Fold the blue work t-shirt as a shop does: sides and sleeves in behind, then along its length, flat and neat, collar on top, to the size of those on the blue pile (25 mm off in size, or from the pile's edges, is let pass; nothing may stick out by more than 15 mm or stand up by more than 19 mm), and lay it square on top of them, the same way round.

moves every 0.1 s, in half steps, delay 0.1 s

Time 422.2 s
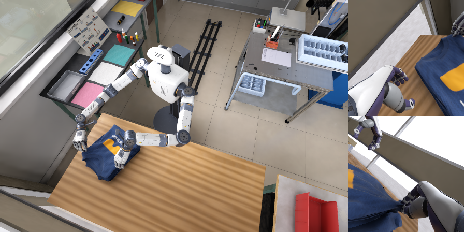C562 R341802347512570430512429431000t515537626i521552626m504551626r488547622l473549609e370790467 L418780324499600500565500576050t514486624i521421625m504421625r487420621l472419610e511762352

R499522494
R501522492
R501518492
R503516491
R505514491
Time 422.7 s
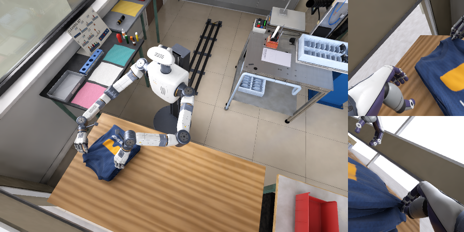C562 R341807346512570430512429431000t515537626i521552626m504551626r488547622l473549609e372791465 L418780324499600500565500576050t514486624i521421625m504421625r487420621l472419610e511762352

R508512489
R508508489e505496491
R510504488e503494493
R510502488e503498493
R514502488e505500491
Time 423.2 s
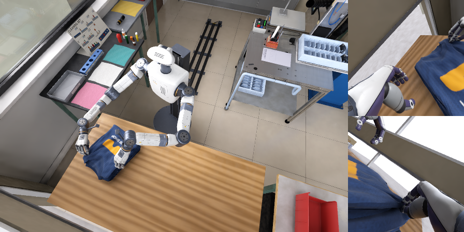C562 R343809343512570430512429431000t515537626i521552626m504551626r488547622l473549609e374791462 L418780324499600500565500576050t514486624i521421625m504421625r487420621l472419610e511762352

R514502486e507502491
R516502485e507500491
R516502487
R514500488
R514502488
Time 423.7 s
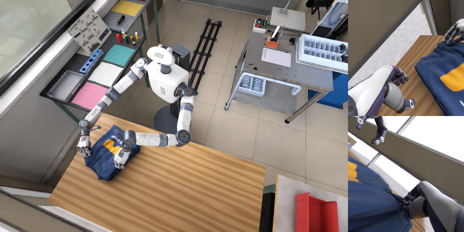C562 R347809340512570430512429431000t515537626i521552626m504551626r488547622l473549609e375791460 L418780324499600500565500576050t514486624i521421625m504421625r487420621l472419610e511762352

R514502488
R515502490
R511502490
R507500493
R505500495
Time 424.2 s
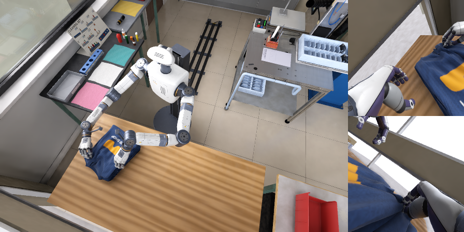C562 R350809337512570430512429431000t515537626i521552626m504551626r488547622l473549609e376791459 L418780324499600500565500576050t514486624i521421625m504421625r487420621l472419610e511762352

R506494499
R504486501
R503478504
R503474504
R503474506
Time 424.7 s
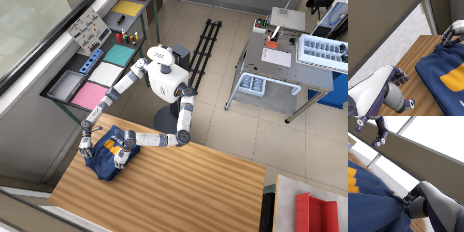C562 R351805337511570430512429431000t515537626i521552626m504551626r488547622l473549609e375791460 L418780324499600500565500576050t514486624i521421625m504421625r487420621l472419610e511762352

R501476508502498500500
R498476511504496499500
R498476511504496499500
R494476513504496501500
R492478515504496501500
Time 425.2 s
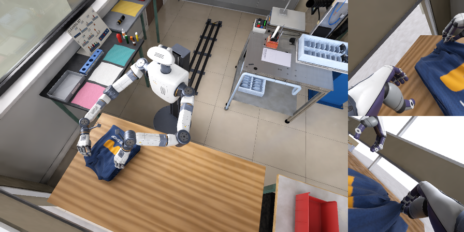C562 R351800339513572432513430429000t515537626i521552626m504551626r488547622l473549609e372788462 L418780324499600500565500576050t514486624i521421625m504421625r487420621l472419610e511762352

R492478515502496500500
R492482515502496500500
R490484516502496500500
R490484516502496502500
R492486513502498502500e488484512
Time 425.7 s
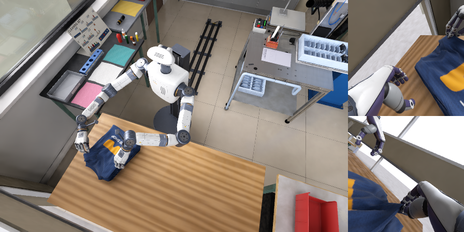C562 R349795344515573434516432428000t515537626i521552626m504551626r488547622l473549609e370785465 L418780324499600500565500576050t514486624i521421625m504421625r487420621l472419610e511762352

R494488511
R495492509502498500500
R497494507
R497496505
R497496505
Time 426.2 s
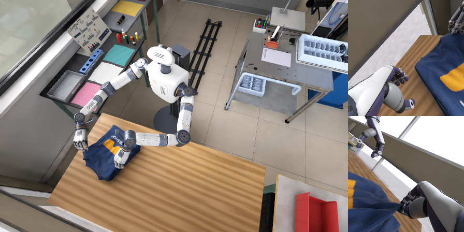C562 R347793346516574435518433428000t515537626i521552626m504551626r488547622l473549609e367782467 L418780324499600500565500576050t514486624i521421625m504421625r487420621l472419610e511762352

hold
hold
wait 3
R498502500
R496504499
R492506499498502500500
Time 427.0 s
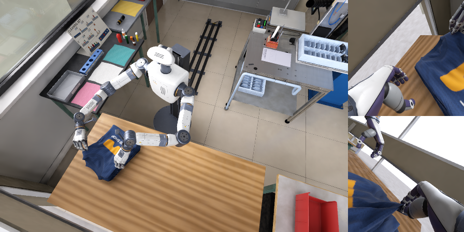C562 R347793347516574435518433428000t515537626i521552626m504551626r488547622l473549609e367782467 L418780324499600500565500576050t514486624i521421625m504421625r487420621l472419610e511762352

R488508500496502499500
R484510501496502499500
R484512501494504499500
R486514498494504499500
R484516501494504499500
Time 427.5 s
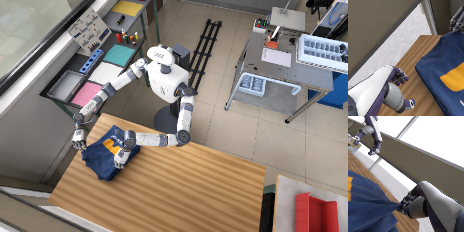C562 R343795346515572432515430430000t515537626i521552626m504551626r488547622l473549609e368784466 L418780324499600500565500576050t514486624i521421625m504421625r487420621l472419610e511762352

R486516500494502499500
R486516500494502499500
R488518500496502499500
R490518500496504499500
R490520500494504499500
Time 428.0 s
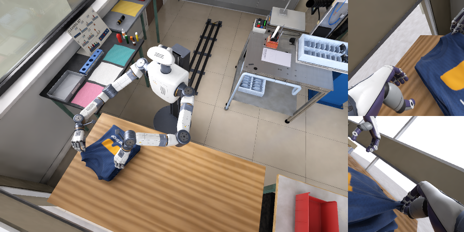C562 R340799346514568428513427433000t515537626i521552626m504551626r488547622l473549609e370787465 L418780324499600500565500576050t514486624i521421625m504421625r487420621l472419610e511762352

R490520500494504499500
R492522499494502499500
R494520499494502499500
R494520501494502499500
R496518501
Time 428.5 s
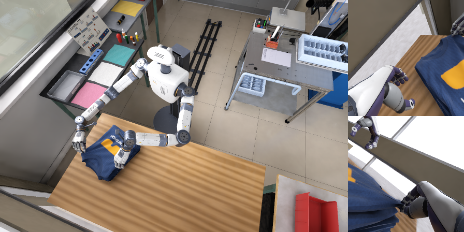C562 R338804346513564424511423437000t515537626i521552626m504551626r488547622l473549609e373790463 L418780324499600500565500576050t514486624i521421625m504421625r487420621l472419610e511762352

R496512501496500501500
R498506500
hold
hold
hold
R499500496t501516495i499491497r500501500l499501500
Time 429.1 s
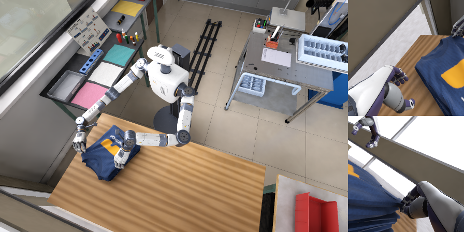C562 R337806346513562423511422439000t515537626i521552626m504551626r488547622l473549609e374792462 L418780324499600500565500576050t514486624i521421625m504421625r487420621l472419610e511762352

R501498494t501510496i500496498m500500499r500505500l499504500
Rt500500498i500505499m500507499r500506499l499508500
R501498496t500501499m500505500r500508500
R499498496t500495499i500512499m500511500r500511500l500512500
R500496498i500510499m500506500l501506500
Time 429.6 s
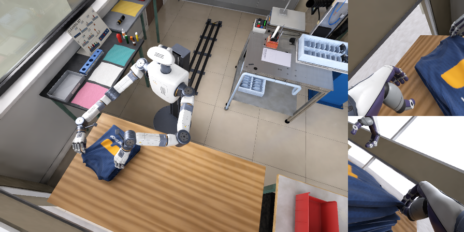C562 R337806345513562423511422439004t515537625i521555625m504556625r488554621l472557609e374791461 L418780324499600500565500576050t514486624i521421625m504421625r487420621l472419610e511762352

Rt500493500i500508500m500507500r500509500l500507500
R500498500t500495500m500504500r500506500l500506500
R500496500t500495500i500504501m500505500r500506500l500507500
Rt500494500i500505500m500505500r500506500l500507500
R498496500m500505500
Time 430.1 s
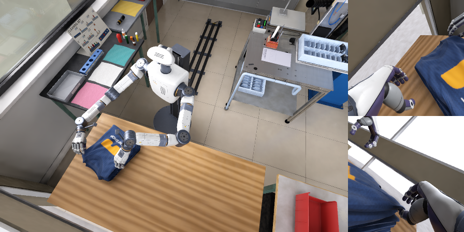C562 R337805345513562423511422439024t515528624i521566625m504566625r488567621l472569609e374790461 L418780324499600500565500576050t514486624i521421625m504421625r487420621l472419610e511762352

R496496503500500498500t500495500i500504500m500505500r500505500l500505500
R493494507t500496500i500504500
R492496511t500494500i500505500m500505500r500505500l500505500
R488496514
R486496514t501495500i500505500m500505500r500505500l500505500
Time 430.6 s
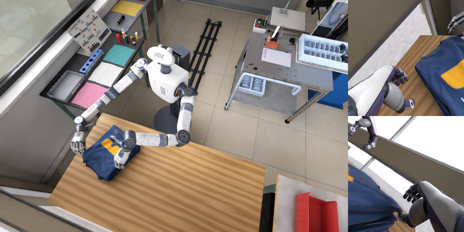C562 R336804346513562423510422439039t514520624i521574625m504574625r488574621l472576610e374790462 L418780324499600500565500576050t514486624i521421625m504421625r487420621l472419610e511762352

R486494516
R486494516
R490494514t500499500
R495492509502502502500t500499500r500501500l500501500
R499488508506506501500
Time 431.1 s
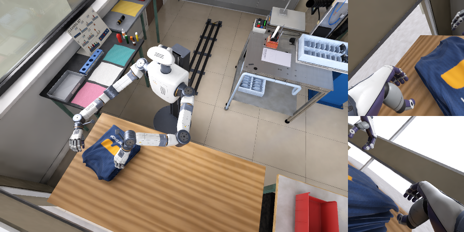C562 R333802350513562423510422439046t515516624i521578625m504578625r488578621l472580610e372790464 L417780324499600500565500576050t514486624i521421625m504421625r487420621l472419610e511762352

R502482512508508501500t500499500i500501500m500501500e475502545
R505474517510510500500e468494554
R507470521512512502500t500499500i500502500m500502500r500501500l500501500
R510468523514514502500t500499500
R512470524516516499500
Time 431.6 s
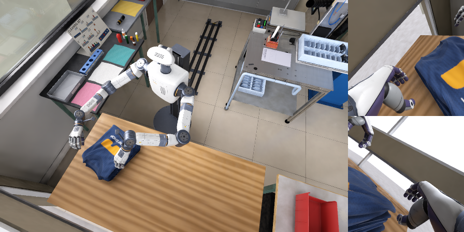C562 R334796355504570429505429430049t515515624i521579625m504579625r487579621l472581610e364788478 L417780324499600500565500576050t514486624i521421625m504421625r487420621l472419610e511762352

R514472524520520497500
R514474524523522492500
R516474524527524490500
R516476526527524490500
R516478526527524490500e492402515
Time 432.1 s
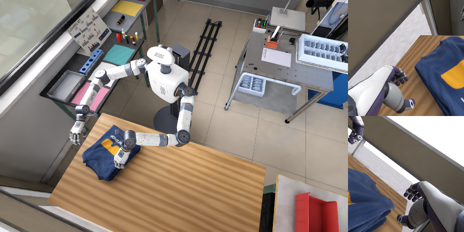C562 R337790361497582443489443419050t515515624i521580625m504580625r487579621l472582610e357771487 L418780324499600500565500576050t514486624i521421625m504421625r487420621l472419610e511762352

R516480524527526490500e501420506 Le498500498
R518478523527526490500
R520482523529526489500
R522476523527526490500
R524482525527526492500
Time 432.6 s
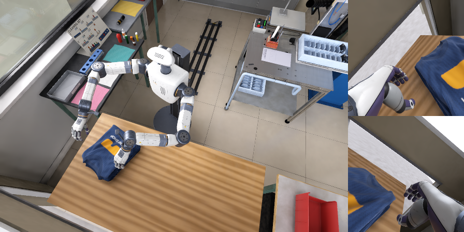C562 R341785368494593464466464413050t515515624i521580625m504580625r487579621l472582610e356752489 L417780324499600500565500576050t514486624i521421625m504421625r487420621l472419610e511762352

R526482524527526492500
R528482524529526491500
R528486524527524492500
R530488524525522492500
R525492520523520492500
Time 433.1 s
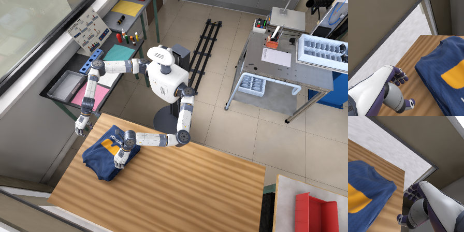C562 R348782375496599487445487418050t515515624i521580625m504580625r487579621l472582610e359742485 L418780324499600500565500576050t514486624i521421625m504421625r487420621l472419610e511762352

R521492517519516493500
R514496512514512496500
R509496507508508497500
hold
R502500500502500500500
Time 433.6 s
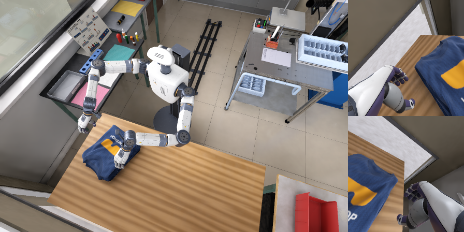C562 R352780379500600500435500424050t515515624i521580625m504580625r487579621l472582610e362738481 L418780324499600500565500576050t514486624i521421625m504421625r487420621l472419610e511762352

hold
hold
hold
R500500500498498500500
R500500502496496501500t500499500r500501500
R498500502490492502500e491500522
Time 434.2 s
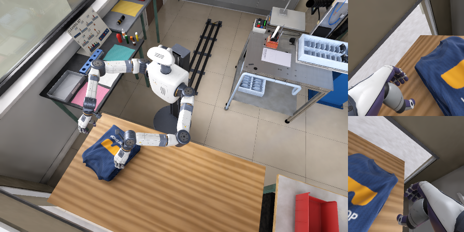C562 R353780379499600500436500423050t515515624i521580625m504580625r487579621l472582610e362738481 L418780324499600500565500576050t514486624i521421625m504421625r487420621l472419610e511762352

R498502502486488504500l500501500
R497502505481484505500
R499504504479480507500t500499500i500501500m500501500r500501500
R497504505475478508500
R498508502475476506500t500499500l500501500
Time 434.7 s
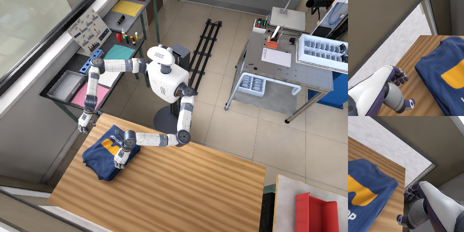C562 R352780379496599487445487417051t515514624i521580625m504580625r487580621l472582610e359740489 L418780324499600500565500576050t514486624i521421625m504421625r487420621l472419610e511762352

R498510502475476506500
R498510502473476508500t500499500i500501500m500501500r500501500
R498512502473476508500
R496514503475476506500t500499500i500501500l500501500
R496516501475476506500t500499500
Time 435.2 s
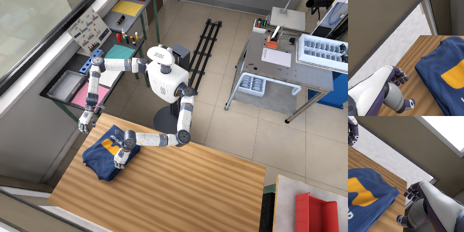C562 R352782379494593464465464413054t515513624i521581625m503581625r487582621l472584610e355749500 L418780324499600500565500576050t514486624i521421625m504421625r487420621l472419610e511762352

R496516499473476508500t500499500i500501500m501501500r500501500
R498518498473476508500t500499500
R498520498475476506500t500499500i500501500m500501500r500501500l500501500e499512516
R498520498477478506500e500496512
R497516494479482505500e503464495
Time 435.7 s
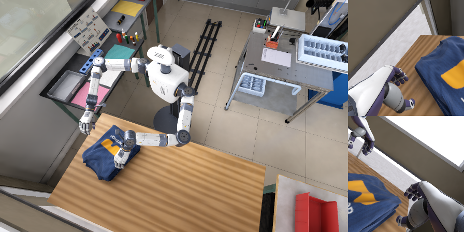C562 R351787378499582443486444418056t515512624i521582625m504582625r487583621l472585610e354756507 L417780324499600500565500576050t514486624i521421625m504421625r487420621l472419610e511762352

R495518497479482505500t500499500i500501500m500501500r500501500
R493520497477480508500
R495524497477478506500
R501534492478474501500
R502540489482474499500
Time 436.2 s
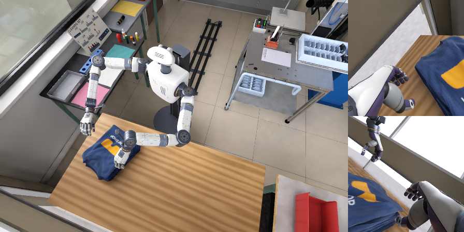C562 R350791376505570428504428431058t515511624i521583625m504583625r487584621l472586610e355748503 L418780324499600500565500576050t514486624i521421625m504421625r487420621l472419610e511762352

R508542485486478498500e500540460
R510538484488482498500
R508528489492488499500
R503516495496494499500
hold
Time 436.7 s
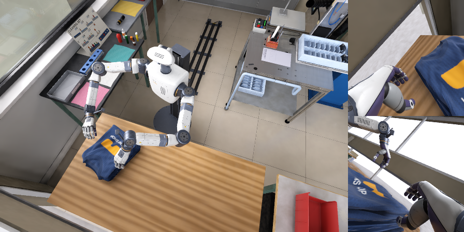C562 R352800373519560422515420442058t515511624i521583625m504583625r487584621l472586610e355755494 L417780324499600500565500576050t514486624i521421625m504421625r487420621l472419610e511762352

hold
hold
R502502498
R503504495
R507506493
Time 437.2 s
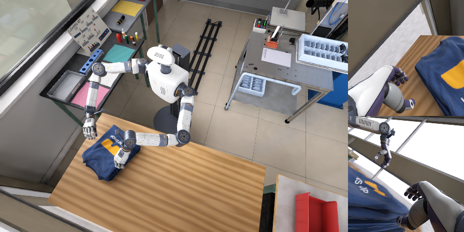C562 R353801373520559422515420442058t515511624i521583625m504583625r487584621l472586610e355756493 L417780324499600500565500576050t514486624i521421625m504421625r487420621l472419610e511762352

R511506492
R513508490
R514508488
R514510488
R516510487
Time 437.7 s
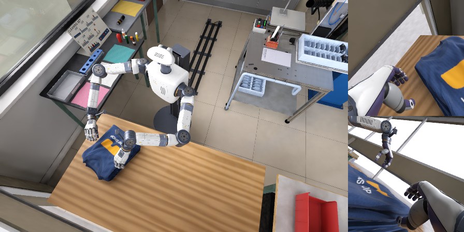C562 R356803370520559422515420442058t515511624i521583625m504583625r487584621l472586610e355758491 L418780324499600500565500576050t514486624i521421625m504421625r487420621l472419610e511762352

R516508485
R514506484
R512506484
R514504486
R514500484
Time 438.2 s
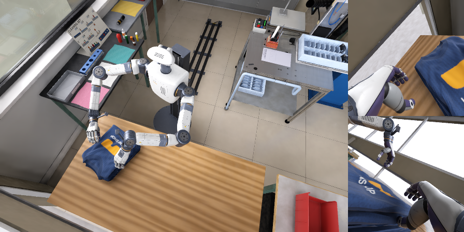C562 R359805366520560422515420442058t515511624i521583625m504583625r487584621l472586610e356760488 L418780324499600500565500576050t514486624i521421625m504421625r487420621l472419610e511762352

R516500483
R514500484
R512500486
R506498489
R505500493
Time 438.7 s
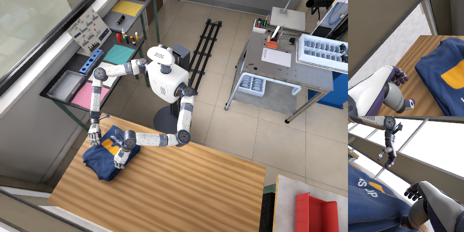C562 R362804362520560422515420442058t515510624i521583625m504583625r487584621l472586610e357761486 L418780324499600500565500576050t514486624i521421625m504421625r487420621l472419610e511762352

hold
Rt501500500
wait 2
Rt500503500i500498500m500499500r500494500l500494500
Rt500508500i500495500m500498500
Rt500502500i500499500m500499500
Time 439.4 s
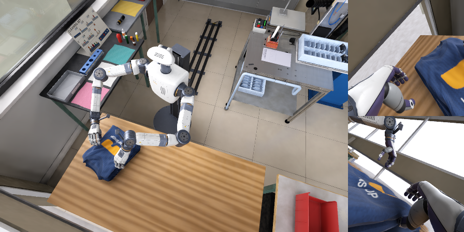C562 R363804362520560422515420442054t515513624i521581625m504582625r487579621l472580610e357761485 L418780324499600500565500576050t514486624i521421625m504421625r487420621l472419610e511762352

R500498500t500506500i500497500m500498500r500497500l500498500
Rt500501500i500499500m500499500r500497500l500498500
Rt500506500i500496500m500498500
Rt500502500i500499500m500499500l500498500
Rt500506499i500497500m500498500r500498500
Rt500501500i500497500m500495500r500500501
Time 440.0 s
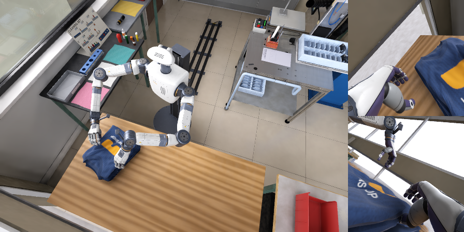C562 R363804362520559422515420442044t515519624i521577625m504580625r487575621l472577610e357761485 L418780324499600500565500576050t514486624i521421625m504421625r487420621l472419610e511762352

hold
Rt500502500i500499500m500499500r500498500l500498500
Rt500508499i500497500m500500499r500496500l500497500
Rt500499500i500501500m500499500r500497500
R502500502t500502500i500498500m500498500r500497500l500497500
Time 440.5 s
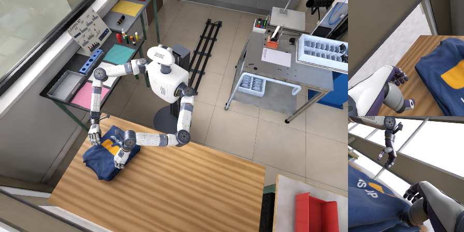C562 R363804362520559422515420442036t515524624i521573625m504576625r487572622l472575610e357761485 L418780324499600500565500576050t514486624i521421625m504421625r487420621l472419610e511762352

Rt500500501i500497500m500496500r500499500l500498500
R500500502m500496500
Ri500501500m500500501r500498500l500498500
Rt500506499i500498500m500499500r500496500l500497500
Rt500502499i500497500m500496500r500498500l500498500
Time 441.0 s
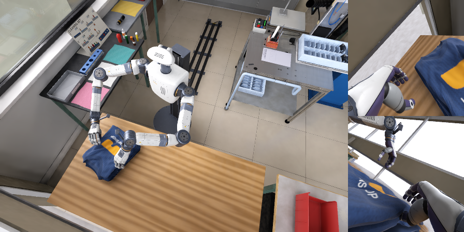C562 R363804362520559422514420442034t515524625i521572625m504573625r487570622l472572610e357761486 L418780324499600500565500576050t514486624i521421625m504421625r487420621l472419610e511762352

R500500502t500504499i500498500m500498500r500498500l500498500
Rt500499500i500498500m500497500r500501500l500500499
Rt500502500i500499500m500500499r500498500l500498500
Ri500496500m500496500
R500502500i500499500m500499500r500496500l500497500
R500502502t500503500i500497500m500497500
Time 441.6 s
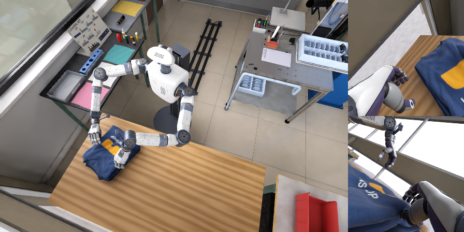C562 R363804363520559422515420442026t515528624i521568625m504569625r487567622l472569609e357761486 L418780324499600500565500576050t514486624i521421625m504421625r487420621l472419610e511762352

Rt500499500i500501500m500501500r500497500l500497500
R499500504t500504499i500498500m500499500r500498500l500497500
R499502504t501508498i500495499m500497499r500498500
R499502504t501510498
R499502504i500496499r500499500l500499500
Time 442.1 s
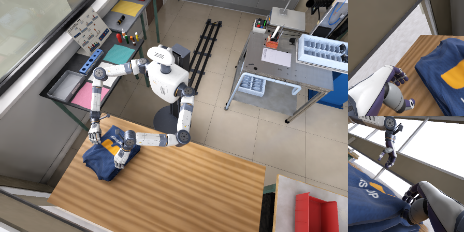C562 R363804363520559422515420442019t515532623i521564625m504566625r487563622l472564609e356762486 L418780324499600500565500576050t514486624i521421625m504421625r487420621l472419610e511762352

R499502504t500505499i500497499m500498500r500498500l500498500
R497502505
R497502505i500498500m500498500r500498500l500498500
R497502505t500502499i500498500m500498500
R499502504r500498500l500499500
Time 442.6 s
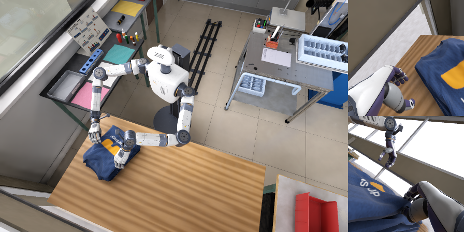C562 R362805364520559422515420442008t516539622i521560624m504563624r487560622l472562609e356762487 L418780324499600500565500576050t514486624i521421625m504421625r487420621l472419610e511762352

Rt500503500i500497500m500498500l500499500
hold
Rr500499500l500498500
Rt500505499i500496499m500498500r500498500l500498500
Rm500497500l500498500
Rr500498500l500498500
Rt500505498i499495499m500497499r500498500
R500500502t500506498l500498500
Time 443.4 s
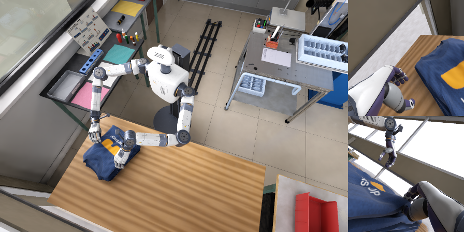C562 R362805365520559422514420442005t516540623i521559625m504560625r487556622l472558609e356762488 L418780324499600500565500576050t514486624i521421625m504421625r487420621l472419610e511762352

R499500504
R495500507r500499499e498494502
R495502507e498494502
R493502509i500495498m500497499r500499500e500498502
R495504509e499500504
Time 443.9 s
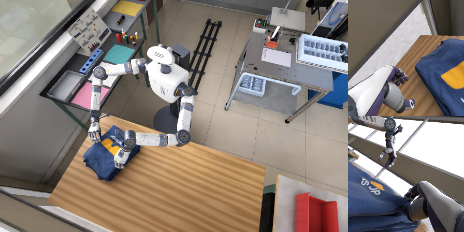C562 R361805366520559422515420442004t516540623i520558625m504559625r487555621l472556609e356761488 L418780324499600500565500576050t514486624i521421625m504421625r487420621l472419610e511761352

R495504509
R495506509
R495510509
R495512507
R497510505
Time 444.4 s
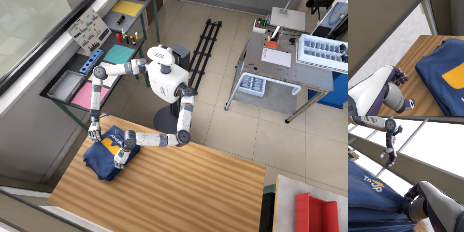C562 R360807368520559422515420442004t516539623i520558625m504559625r487555622l472556609e356761490 L418780324499600500565500576050t514486624i521421625m504421625r487420621l472419610e511762352

R498508502
R498506502
hold
hold
R500500500
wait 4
R500500498
hold
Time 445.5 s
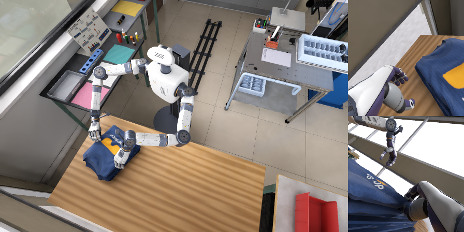C562 R360809369520559422515420442004t516539623i520558625m504559625r487555622l472556609e356762490 L418780324499600500565500576050t514486624i521421625m504421625r487420621l472419610e511762352

R499498496
R499498496
R501498494
R501498494t500504499i500496499m500499500r500501500l500501500
R501496492t499497500i500501500m500501500r500505500l500505500
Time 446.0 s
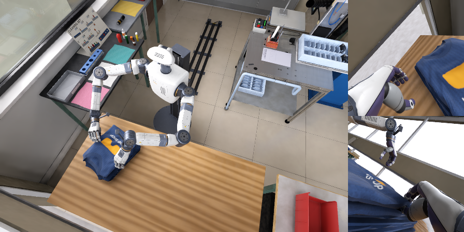C562 R360808368520559422515420442004t516539623i521558625m504559625r487554622l472556609e356762489 L418780324499600500565500576050t514486624i521421625m504421625r487420621l472419610e511762352

R499496492t499493501i500503500m500503500r500507500l500507500
R499494494t499489501i500507500m500506500r500509500l499509500
R499494494t499490501r500507500l500507500
R501494496t500493501i500506501m500506501r500507500l501507500
R501496496t500495500i500505500m500505500r500505500l501505500
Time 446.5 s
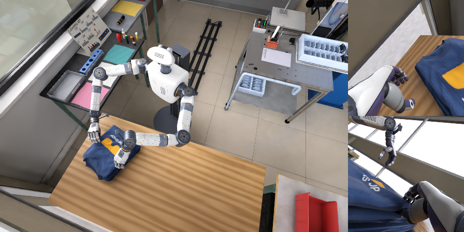C562 R360807366520559422515420442020t515529624i521564625m504564625r487564622l472566609e356762488 L418780324499600500565500576050t514486624i521421625m504421625r487420621l472419610e511762352

R499496496t500495500i500506500m500506500r500506500l500506500
R498496498t500495500m500505500r500505500l500505500
R495494505t500495500i500505500m500505500r500505500l500505500
R489494510t500495500i500504500m500504500r500504500l500505500
R484494515t500494500i500505500m500505500r500505500l500505500
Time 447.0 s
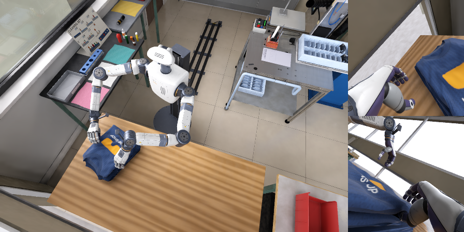C562 R360806366520560422514420442035t515522624i521572625m504572625r487573622l472575609e356761488 L418780324499600500565500576050t514486624i521421625m504421625r487420621l472419610e511762352

R480494517t500495500i500505500m500505500r500505500l500505500
R478494518t500495500i500505500m500505500r500505500l500505500
R476494514t500495500i500504500m500504500r500504500l500504500
R473492510t500495500i500504500m500504500r500504500l500504500
R467490497500502500500l500502500
